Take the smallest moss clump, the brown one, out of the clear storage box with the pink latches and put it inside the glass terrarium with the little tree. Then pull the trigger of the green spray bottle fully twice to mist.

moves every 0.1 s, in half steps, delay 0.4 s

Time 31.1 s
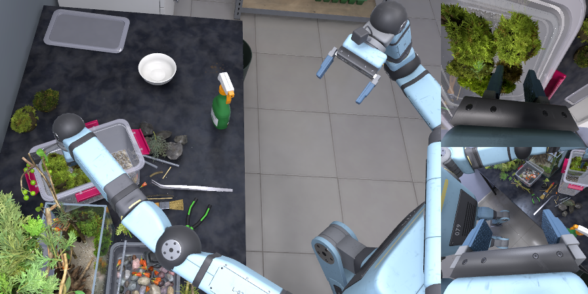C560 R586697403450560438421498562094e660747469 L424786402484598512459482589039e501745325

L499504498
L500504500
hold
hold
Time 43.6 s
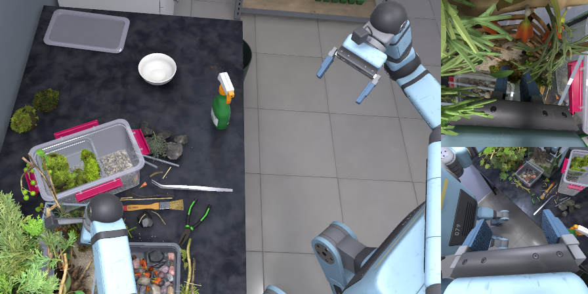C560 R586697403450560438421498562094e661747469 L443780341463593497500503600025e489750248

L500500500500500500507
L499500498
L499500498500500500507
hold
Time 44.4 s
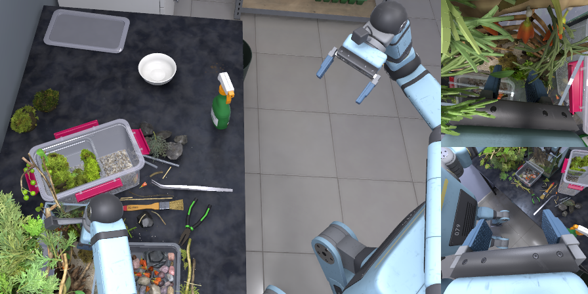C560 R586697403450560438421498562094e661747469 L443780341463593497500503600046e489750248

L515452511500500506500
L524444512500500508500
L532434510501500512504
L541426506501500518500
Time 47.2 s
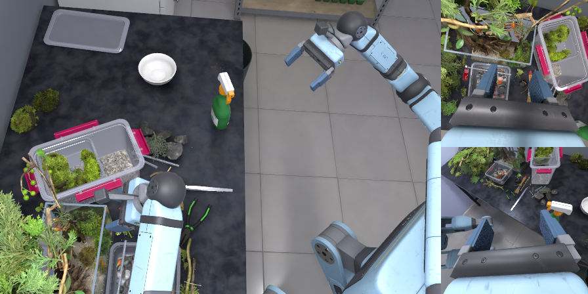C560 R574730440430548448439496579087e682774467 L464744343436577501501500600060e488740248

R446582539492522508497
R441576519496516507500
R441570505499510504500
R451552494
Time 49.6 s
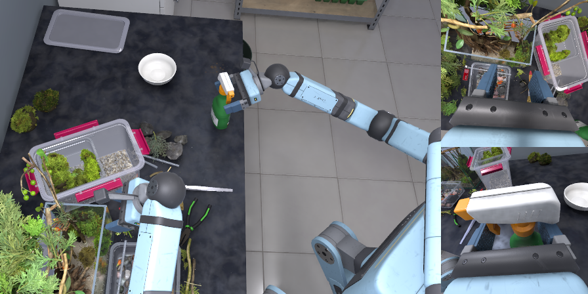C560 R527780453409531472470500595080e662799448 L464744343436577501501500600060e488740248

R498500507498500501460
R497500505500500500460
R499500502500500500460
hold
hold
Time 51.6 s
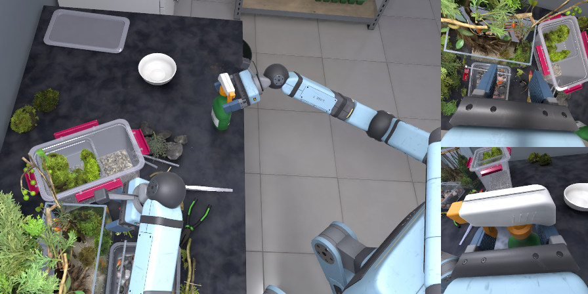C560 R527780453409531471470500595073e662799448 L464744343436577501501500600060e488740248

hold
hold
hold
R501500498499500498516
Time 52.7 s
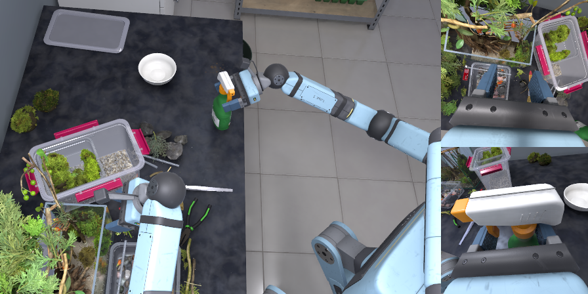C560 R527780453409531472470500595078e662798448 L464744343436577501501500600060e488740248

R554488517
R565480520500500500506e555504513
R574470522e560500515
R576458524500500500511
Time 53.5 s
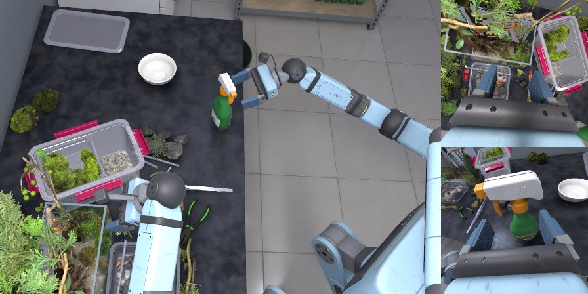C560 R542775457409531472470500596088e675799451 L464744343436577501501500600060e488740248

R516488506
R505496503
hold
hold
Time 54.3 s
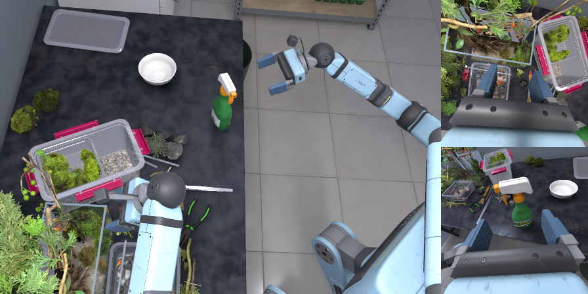C560 R559764463409531472470500596093e688795456 L464744343436577501501500600060e488740248

hold
hold
hold
hold
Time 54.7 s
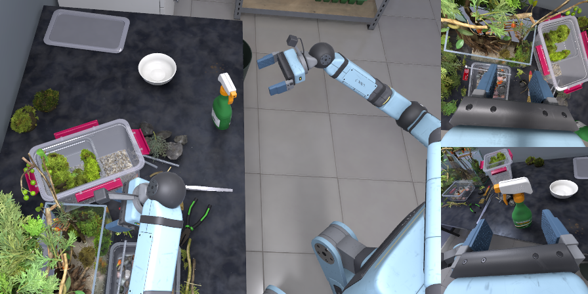C560 R559764463409531472470500595093e688795456 L464744343436577501501500600060e488740248

hold
hold
hold
hold
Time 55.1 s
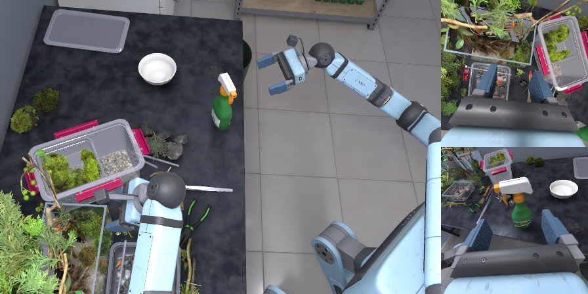C560 R559764463409531472470500595093e688795456 L464744343436577501501500600060e488740248

done
